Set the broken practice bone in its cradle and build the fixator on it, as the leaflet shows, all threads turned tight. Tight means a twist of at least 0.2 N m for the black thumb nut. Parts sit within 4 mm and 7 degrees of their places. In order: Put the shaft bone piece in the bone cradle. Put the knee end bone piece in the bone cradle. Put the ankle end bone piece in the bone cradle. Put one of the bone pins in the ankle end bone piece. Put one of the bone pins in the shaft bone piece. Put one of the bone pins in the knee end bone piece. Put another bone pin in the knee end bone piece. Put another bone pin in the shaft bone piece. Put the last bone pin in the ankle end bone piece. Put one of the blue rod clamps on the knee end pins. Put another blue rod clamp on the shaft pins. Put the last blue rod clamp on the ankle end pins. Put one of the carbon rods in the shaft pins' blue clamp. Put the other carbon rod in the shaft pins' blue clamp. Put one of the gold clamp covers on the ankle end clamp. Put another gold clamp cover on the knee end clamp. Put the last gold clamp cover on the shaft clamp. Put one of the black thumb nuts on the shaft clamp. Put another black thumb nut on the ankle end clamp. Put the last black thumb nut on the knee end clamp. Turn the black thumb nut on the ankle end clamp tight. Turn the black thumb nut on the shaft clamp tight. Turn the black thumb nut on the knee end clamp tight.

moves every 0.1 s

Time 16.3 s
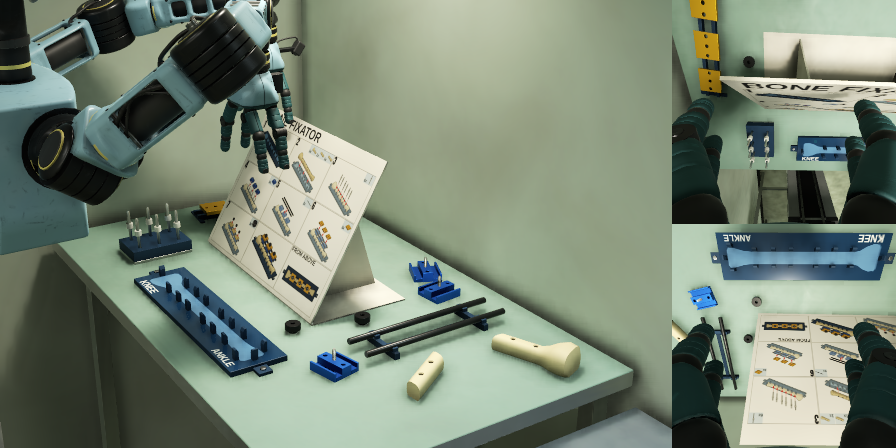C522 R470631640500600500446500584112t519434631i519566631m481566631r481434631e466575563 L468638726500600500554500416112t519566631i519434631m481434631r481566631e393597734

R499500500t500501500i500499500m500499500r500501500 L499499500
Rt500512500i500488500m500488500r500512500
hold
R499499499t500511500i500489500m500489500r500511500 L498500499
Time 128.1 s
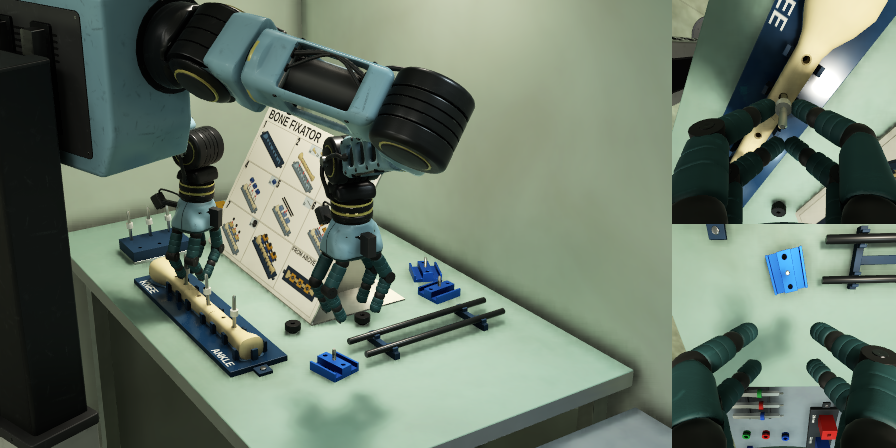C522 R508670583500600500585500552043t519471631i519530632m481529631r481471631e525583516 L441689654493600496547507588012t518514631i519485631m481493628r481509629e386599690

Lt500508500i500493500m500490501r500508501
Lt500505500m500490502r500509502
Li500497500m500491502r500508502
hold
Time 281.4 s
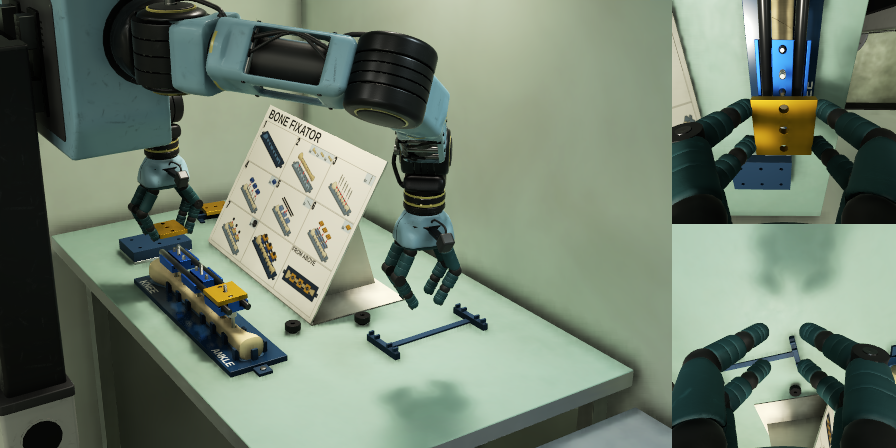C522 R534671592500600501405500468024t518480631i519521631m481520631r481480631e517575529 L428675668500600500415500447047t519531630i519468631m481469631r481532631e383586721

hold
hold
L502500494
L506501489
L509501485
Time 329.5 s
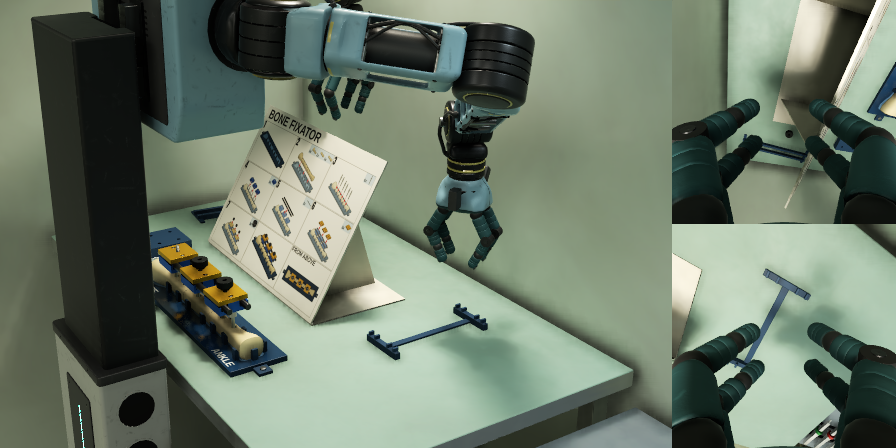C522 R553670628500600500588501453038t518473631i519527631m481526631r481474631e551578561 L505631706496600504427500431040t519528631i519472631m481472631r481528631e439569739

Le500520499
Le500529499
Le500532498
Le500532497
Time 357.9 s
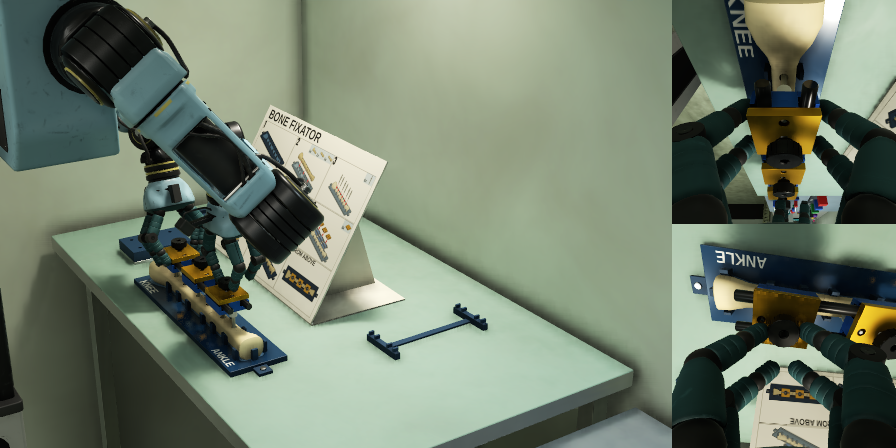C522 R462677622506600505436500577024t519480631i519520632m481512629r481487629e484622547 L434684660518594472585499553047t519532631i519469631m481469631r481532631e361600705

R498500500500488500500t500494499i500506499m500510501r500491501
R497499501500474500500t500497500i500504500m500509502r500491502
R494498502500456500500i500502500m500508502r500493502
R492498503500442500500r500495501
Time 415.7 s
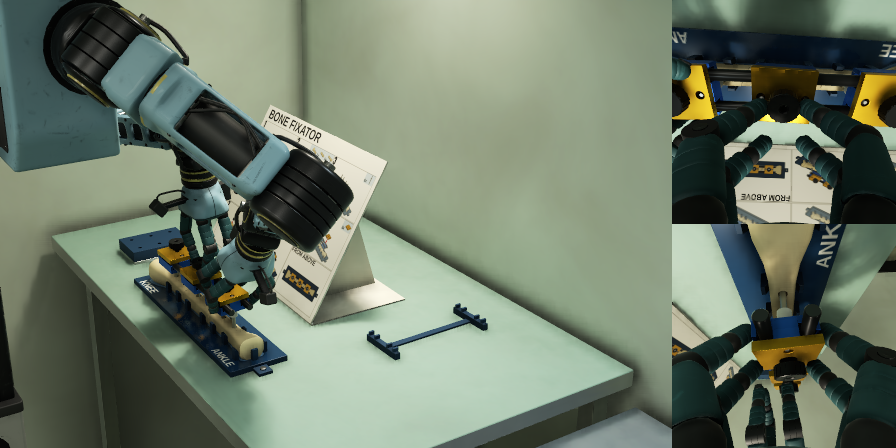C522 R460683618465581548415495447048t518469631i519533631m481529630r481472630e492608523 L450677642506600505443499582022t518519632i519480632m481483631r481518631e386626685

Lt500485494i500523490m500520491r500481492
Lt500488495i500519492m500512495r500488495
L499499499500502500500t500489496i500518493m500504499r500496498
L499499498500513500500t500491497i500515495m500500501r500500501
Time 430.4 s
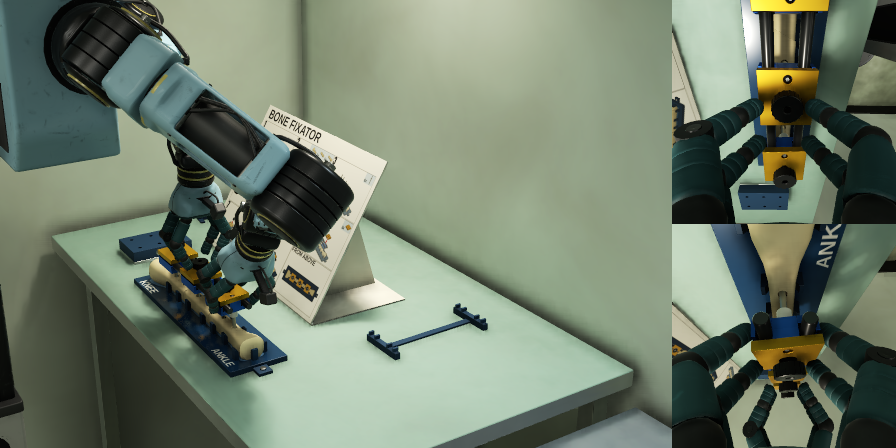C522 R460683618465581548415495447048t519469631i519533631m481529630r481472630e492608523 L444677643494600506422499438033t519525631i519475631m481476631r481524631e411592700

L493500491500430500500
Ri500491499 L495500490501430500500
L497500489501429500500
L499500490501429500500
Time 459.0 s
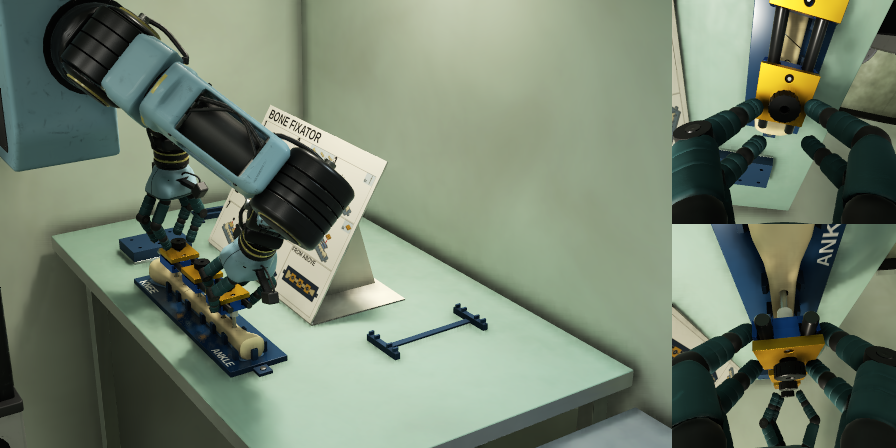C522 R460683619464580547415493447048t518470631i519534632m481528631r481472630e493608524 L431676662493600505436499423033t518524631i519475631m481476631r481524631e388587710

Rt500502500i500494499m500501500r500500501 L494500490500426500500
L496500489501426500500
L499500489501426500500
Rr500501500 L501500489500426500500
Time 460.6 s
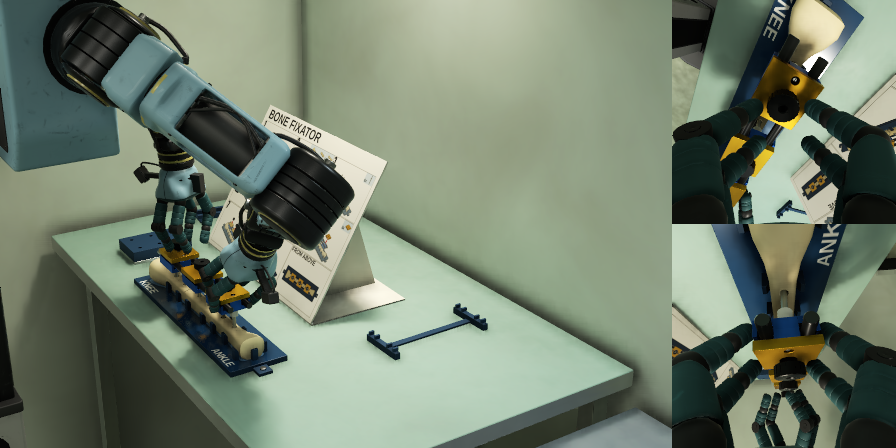C522 R460683619464580547415493448049t518469631i519534632m481529631r481471631e493608524 L438676658507600497539500592033t518524631i519475631m481476631r481524631e376602706

L502501510500426500500e495508496
L499501510500430500500
Ri499494499 L498501509501438500500
L497501506501454500500
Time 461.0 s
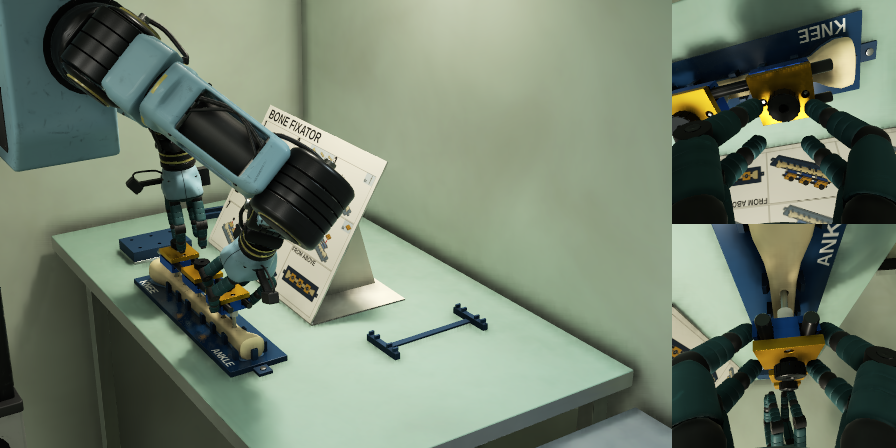C522 R460683619464580547415493447049t518469631i519534632m481529631r481471631e493608524 L438677661507600503463500593033t518524631i519475631m481476631r481524631e375605704

L498501503500473499500
hold
L499500500500497500500
Rt500502500
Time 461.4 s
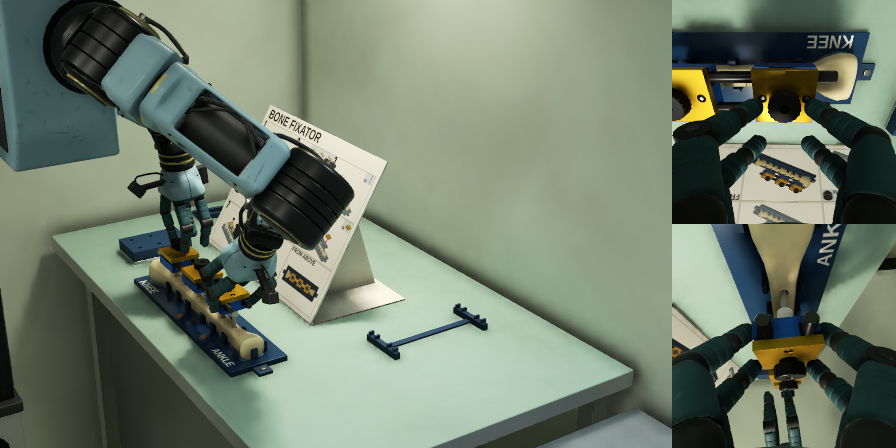C522 R460683619464580547415493448049t518469631i519534631m481529631r481471631e493608524 L438677662507600504448500586033t518524631i519475631m481476631r481524631e374606703

Ri499495500
Ri499495500r500500499 L499499499t500494500i500505500m500504501r500496501
Ri499495500 Lm500504501
Lt500494500i500505500m500505500r500496500
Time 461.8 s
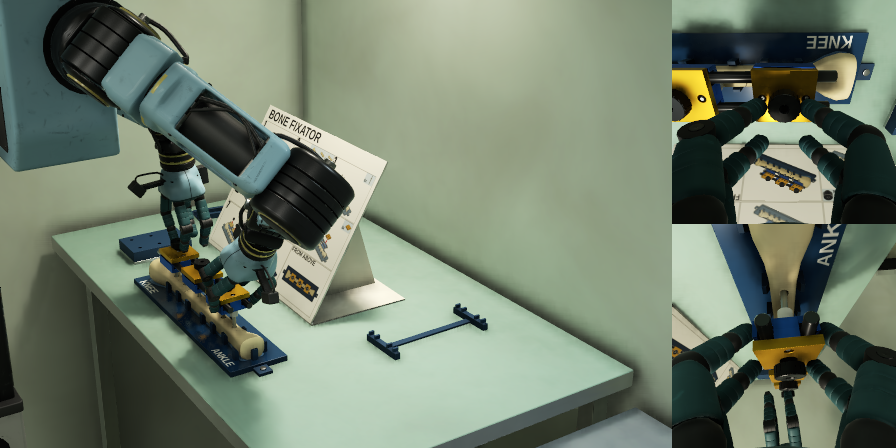C522 R460683619464580547415493448049t518469631i519534632m481529631r481471631e493608524 L438677662506600504448500586025t518520631i519479631m481479632r481521631e374606703

Ri499493499r500501500 Lt500499499i500501499m500502499r500499499
Rt500503499i499492499m500499500r500502500 Lt500494498i500509497m500509497r500491497
Ri499492499 Lt500488496i500517494m500517494r500483494
Ri499493499 Lt500483494i500525490m500524490r500476490
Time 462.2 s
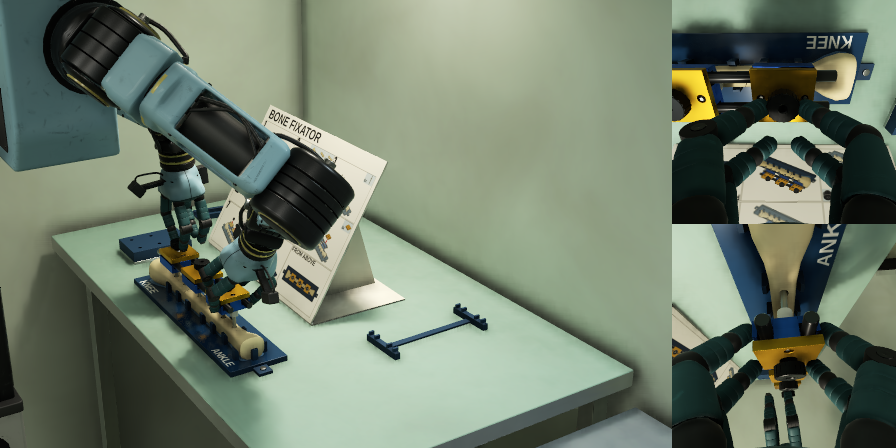C522 R460683619464580547415493448048t518469631i519534632m481529631r481472631e493608524 L438677662506600504448500586020t518517631i519481631m481490628r481511628e374606703

Ri499493499 Lt500483492i500526488m500520490r500480490
L499499499500502500500t500486494i500522491m500509496r500491496
Ri499492499m500498500r500502500 L500499497500513500500t500491497i500515495m500501500r500499500
Rt500504500i499492499 L501499495500527500500t500497499i500507498m500493503r500507503
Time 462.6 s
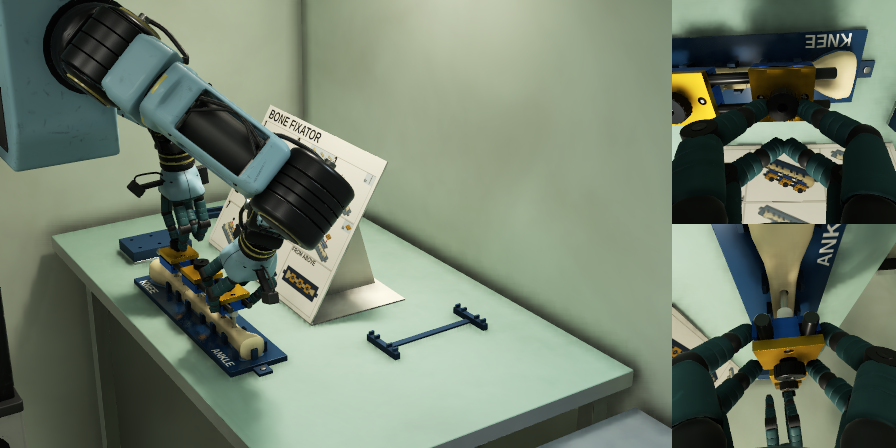C522 R460683619464580547415493447048t518469631i519534631m481528631r481472631e493608524 L438677662507600504455500589020t518517630i519481631m481494627r481507627e374606703

Ri499492499 L501499492500546500500t500499500i500504499m500491503r500508503
Rt500503500i499492499 L500500490500560500500r500508503e507490506
L499500489500568500500
Rt500502500i499494499m499500500r500501500 L497500489500572500500t500495499i500507498m500501500r500499500
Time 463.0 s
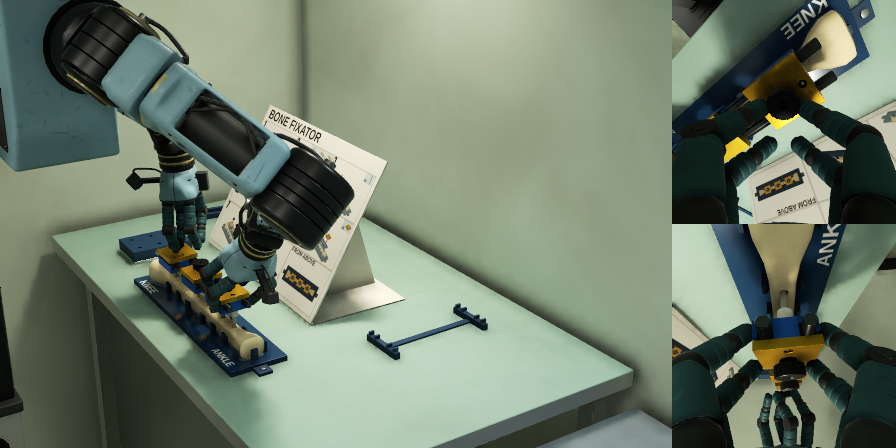C522 R460683619464580547415493448048t518469631i519534631m481528631r481472631e493608524 L438677658508600499520500598021t518518631i519481631m481486629r481515630e376603705

Ri499495499m500501500r500499500 L495499490500573500500t500494498i500510497m500505498r500495498
Rt500501500i499495499 L493499491500573500500t500493497i500512495m500507497r500493497
Ri499495499 L492500493500573500500t500493497i500513495
Rt500503499i499494499r500501500 L490500494500573500500t500491497i500515495m500505498r500495498e509488505
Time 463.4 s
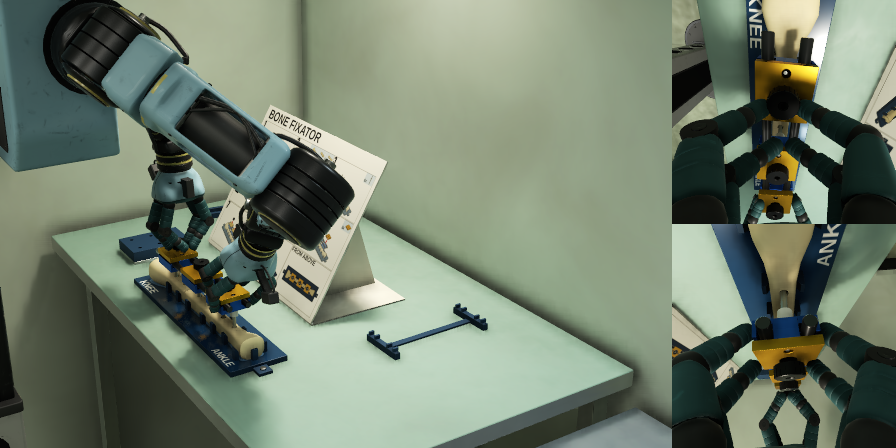C522 R460683619464580547415493448049t518469631i519534631m481529630r481471631e493608524 L436677655504600494587500550019t518517630i519482630m481492627r481508627e378601706

Rt500504499i499492499m500499500r500503499 L489500497500573500500i500513496
Ri499491499m500498500r500504499 L488499499500573500500i500514496
Ri499491499 L488499501500573500500
Ri499491499r500502500 L489500503500573500500t500492498i500512496m500500501r500500501
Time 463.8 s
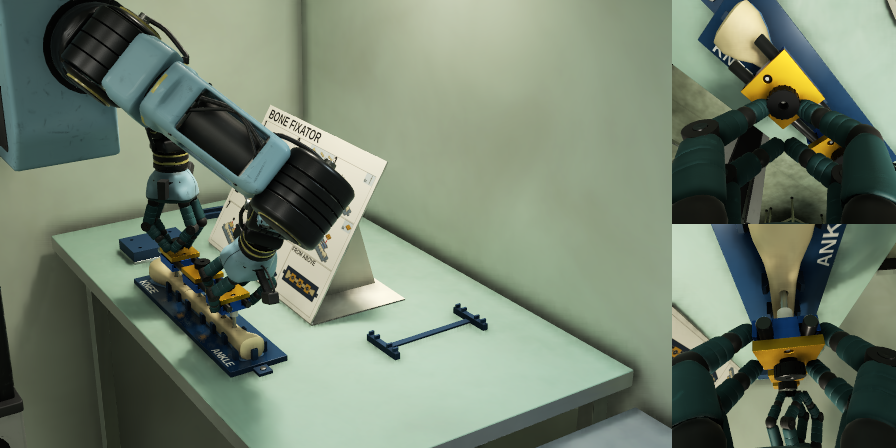C522 R460683619464580547415493448048t518470631i519534631m481528630r481472630e493608524 L432677655498600493595500469019t518517630i519482631m481493627r481507627e380597708

Ri499492499 L490500505500573500500t500493498i500511496m500499501r500501501
L492500507500573500500t500494498i500510497m500498501r500502501e510488504
L493500508500573501500t500495499i500508498m500497501r500503501
Ri499492499m499499500 L495500509500574501500t500496499i500506498m500495501r500505501
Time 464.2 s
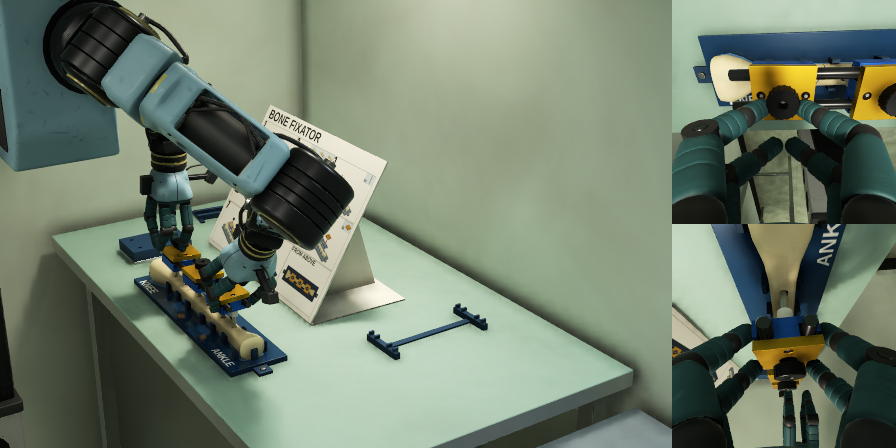C522 R460683619464580547415493448048t518469631i519534631m481528630r481472631e493608524 L430677658493600497540500408020t518517631i519481631m481491628r481509628e383593709

Ri499493499r500501500 L498499510500574500500t500497500i500505499m500495502r500505502
Rt500503500i499493499 L500500510500573500500m500496502
Ri499493499 L502500510500573500500t500497499i500506498m500498501
Ri499493499m499500500 L504500509500573500500i500506498e512487502
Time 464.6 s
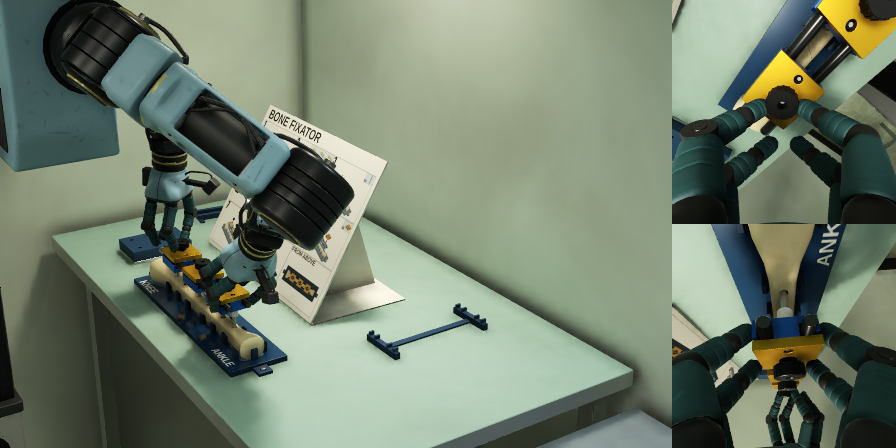C522 R460683619464580547415493448048t518469631i519534631m481528630r481472631e493608524 L430677661493600503458500409021t519517631i519480631m481487630r481513630e386590710

Ri499493499m499500500 L506500508500573500500t500498499i500505498m500498500r500502500
Ri499493499m499500500 L508500506500573500500t500499500i500504499m500498501
Ri499493499m499500500 L509500504500573500500t500498499i500506498m500499500r500501500
Rt500502500i499494500 L510500502500573500500t500495499i500509498m500503499r500497499
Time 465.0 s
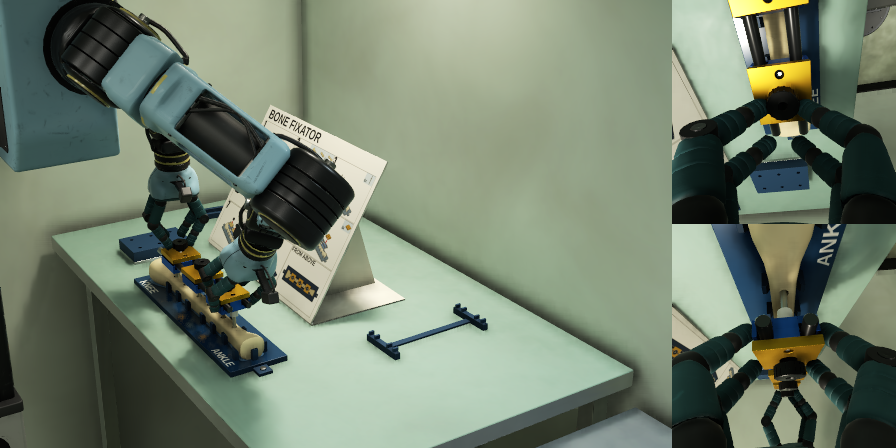C522 R460683619464580547415493448048t518469631i519534631m481528630r481472631e493608524 L433677664498600507404500471021t519518631i519481631m481486630r481515630e390586710

Ri499494500r500501500 L511500500500573500500t500494498i500510497m500505498r500495498
Ri499494499m499500500 L511500498501572500500t500493498i500511497m500506498r500494498e516485499
Rt500503499i499493499m499500500 L509500496501565500500i500510497m500504499r500496499e517485498
Ri499493499m499500500 L507500496501555500500t500494498i500509497m500501500r500499500
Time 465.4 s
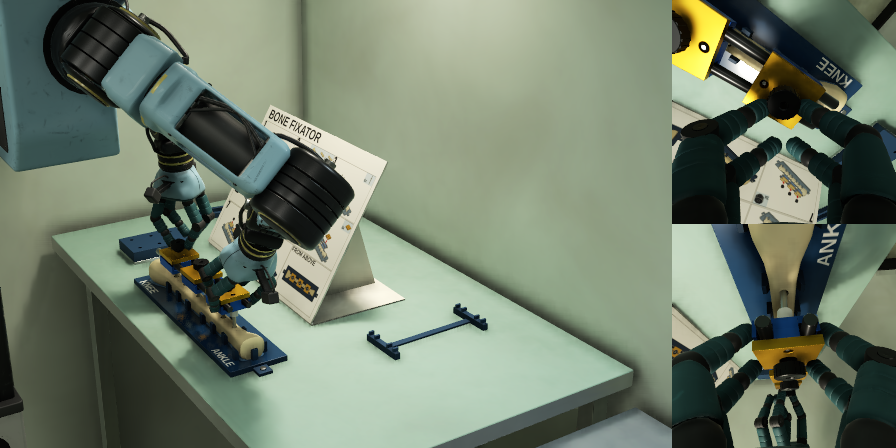C522 R460683619464580547415493448048t518469631i519534631m481529630r481472631e493608524 L436677663504600507413500549020t519517631i519482631m481491628r481510628e394581710

Ri499494499m499500500 L504500496500536500500t500495499i500507498m500498501r500502501
Ri498493499m499499500 L501500498t500496499i500505498m500496501r500504501
Rt501504500i498491499m499498500r500503500 L499500499500506500500t500497499i500504499m500495501r500505501
Ri498490499m499497500 Lt500498499i500503499m500496501r500505501
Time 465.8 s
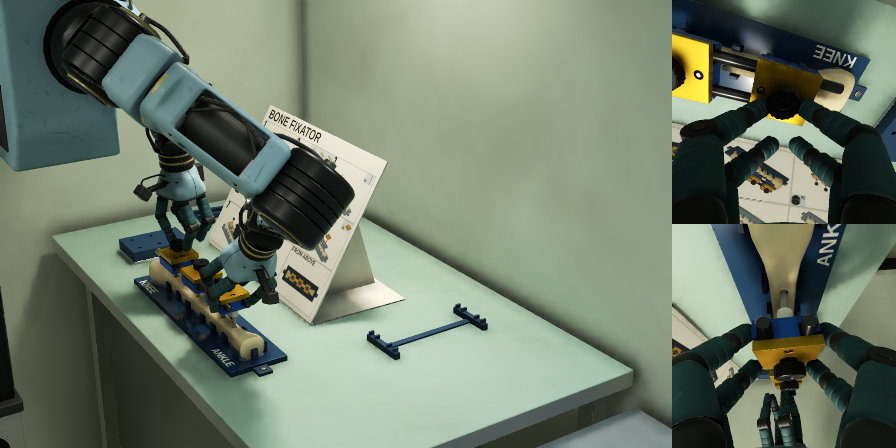C522 R460683619464580547415493447048t519469631i519534631m481528630r481472631e493608524 L437677663505600506427500568020t519517631i519481631m481487629r481513629e396579710

Rt500505500i498490499m499497500r500504500 Lt500497499i500504499r500503501
Rt500504499i498491499m499498500r500503499 Li500506498m500500501r500500501
Rt500503499i499494499m499500500r500501499 Lt500498500i500503500m500501500r500499500
Rt500502500i499494500m499501501r500499500 L500499500t500500501i500500501
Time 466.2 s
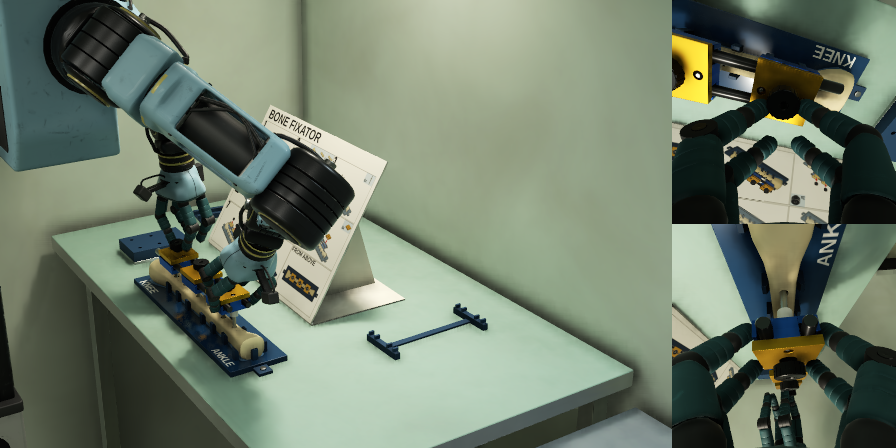C522 R460683619464580547415493447048t519469631i519534631m481528631r481472631e493608524 L437677663505600506427500568021t519518631i519481631m481486630r481514630e396579709

Ri499495499 Lt500502500i500498500m500498499r500502499
Rt500503500i499493499m499500500r500501500 Lt500504500i500496500m500495500r500504500
Ri499492499m499499500r500503500 L498499500500493500500t500506499i500494499m500492500r500507500
Ri499493500r500502500 L497499501500481500500i500495500m500492501r500507501
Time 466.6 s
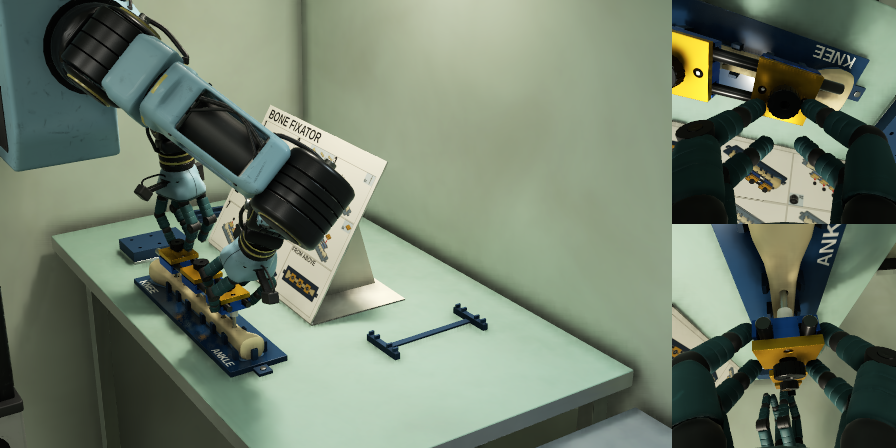C522 R460683619464580547415493447049t519469631i519534631m481528631r481472631e493608524 L437677663505600506424500565030t519523631i519476631m481481630r481519630e396579710

Rt500502500i499494500m499501500r500501500 L494499502500464500500i500498500m500493501r500506501
Ri499495500r500499500 L492499502500447500500t500501500r500505501
Ri499495499 L489499502500435500500m500497501r500503501
Rt500501500i499495499m500502500 L488498501500429500500
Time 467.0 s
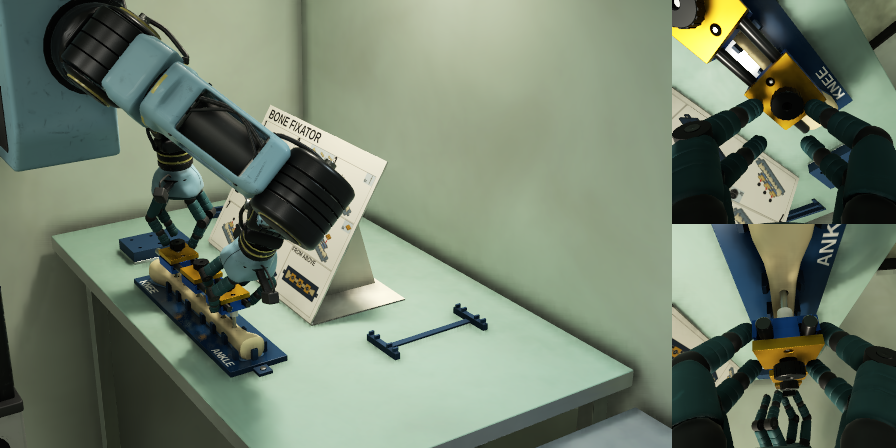C522 R460683619464580547415493447049t519469631i519534632m481529631r481471631e493608524 L435677664500600508401500511033t519525631i519475631m481476631r481524631e393582710

Ri499495499 L488499499500428500500
Rt500502500i499494500m500501501r500501500 L489499496500427500500
Rt500503499i499493499m500499500r500502499 L490500494501427500500e491512499
Rt500504499i499493499 L492500492500427500500e492510499
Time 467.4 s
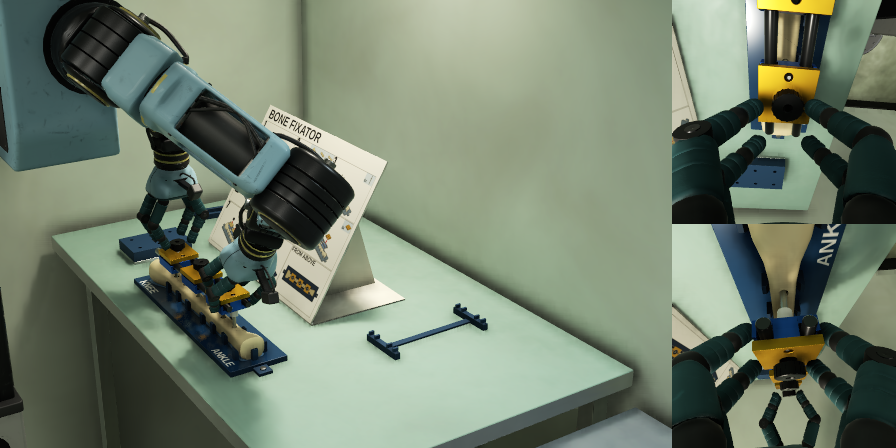C522 R460683619464580547415493448049t519469631i519534631m481529631r481471631e493608524 L431676663494600506426500433033t519525631i519475631m481476631r481524631e388587710

Rt500503499i499493499r500502500 L493500491500427500500
Ri499493499r500501500 L495500490500427500500
Ri499493499 L497500489500427500500
Rt500503500i499493499r500502500 L499500489500427500500
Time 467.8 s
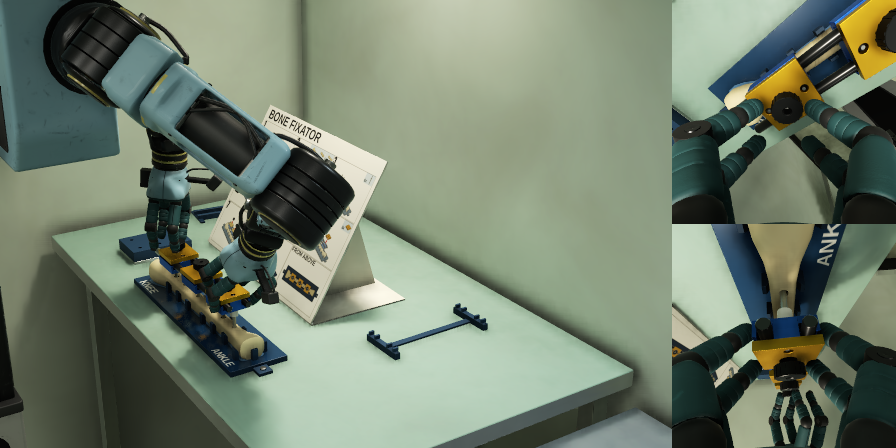C522 R460683619464580547415493447048t519469631i519534631m481528631r481472631e493608524 L430676659492600499501499400033t519525631i519475631m481476631r481524631e385591709

Rt500504500i499492499m500498500 L502499489500427500500
Ri499492499r500503500 L504499489500427500500e493509498
Ri499492499 L506500491500427500500e494509497
Rt500503499i499493499m500499500r500501500 L507500492500427500500e494509497
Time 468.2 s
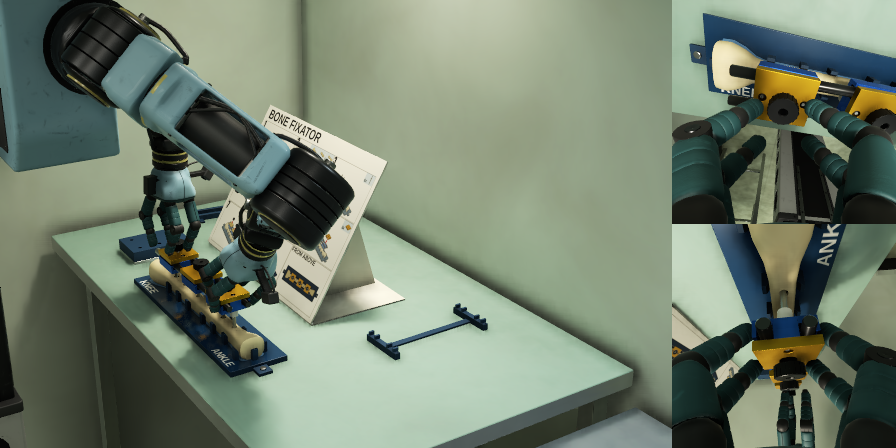C522 R460683619464580547415493448048t519469631i519534631m481528631r481472631e493608524 L431676656495600494575500434033t519525631i519475631m481476631r481524631e382594709

Ri499494499m499500500 L508500495500427500500e493510496
Rt500502500i499495500m500501501r500499500 L509500497500427500500e493510496
Ri499495499m500501500 L510500499500427500500e494510496
Rt500503500i499493499m499500500r500501500 L510500501500427500500e494510496
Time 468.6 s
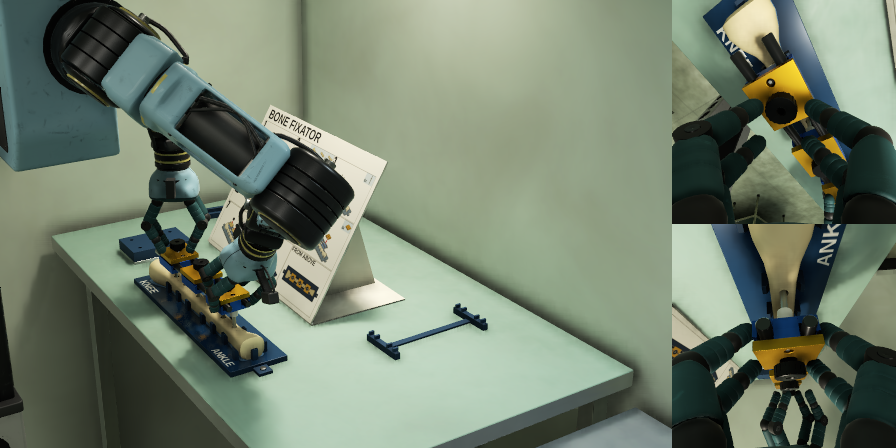C522 R460683619464580547415493447049t519469631i519534631m481529631r481471631e493608524 L435676655501600492599500513033t519525631i519475631m481476631r481524631e380597708

Ri499493499m500499500r500502500 L510499503500427500500e494510496
Ri499493499 L508499505500427500500e494510495
Ri499494499 L507500506500427500500e494510495
Rt500502500i499494500m500500501r500500499 L505500508500427500500e494510495
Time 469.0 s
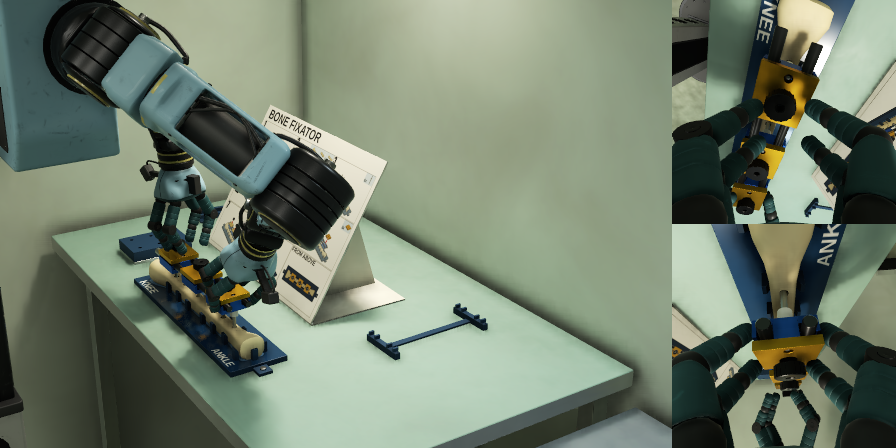C522 R460683619464580547415493448049t519469631i519534631m481529631r481472631e493608524 L438676657506600495556500583033t519525631i519475631m481476631r481524631e378601706

Ri499495500m500501501r500499500 L503501509500427500500e494510495
Ri499495500m500501500 L501501510500427500500
Ri499495499 L499501510500431500500
Ri499495499 L498501509501439500500
